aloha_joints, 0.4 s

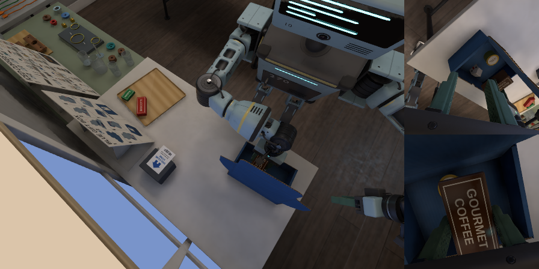R joints 120 6 -89 94 79 -92 92, 489 39 127, 19 -3 -98, -10 -100 2, 56. L joints 120 58 -69 91 113 -97 70, 525 295 262, -1 -44 -90, 52 -77 37, 40. Torso joints 373. Base. Camera 789 -59 915, -34 -21 -92, -50 87 -1
[2.097, 1.005, -1.208, 1.584, 1.966, -1.685, 1.220, 0.36, 2.088, 0.113, -1.552, 1.633, 1.382, -1.614, 1.610, 0.51, 0.373, 0.000, 0.000, 0.000]

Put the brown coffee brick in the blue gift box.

[2.100, 1.004, -1.207, 1.584, 1.966, -1.686, 1.222, 0.36, 2.059, -0.148, -1.586, 1.305, 1.343, -1.547, 1.506, 0.47, 0.372, 0.000, 0.000, 0.000]
